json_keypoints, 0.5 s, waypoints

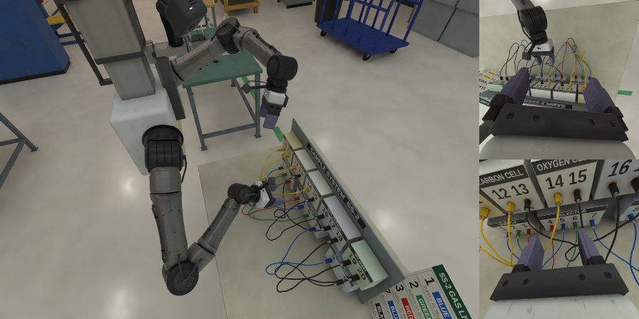R 405 -299 240, 88 3 -47, 3 -100 0, 60. L 401 -165 524, -34 -21 -92, 17 94 -28, 94. Base. Camera 175 -768 1033, 13 66 -74, 96 -26 -6
{"right": {"points": [299.6, -302.1, 297.1, 404.1, -259.3, 240.3, 406.3, -338.9, 240.1]}, "left": {"points": [441.9, -139.7, 633.7, 410.7, -111.3, 507.8, 391.3, -219.0, 539.9]}, "base": [0.0, 0.0, 0.000]}

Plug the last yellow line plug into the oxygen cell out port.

{"done": true}
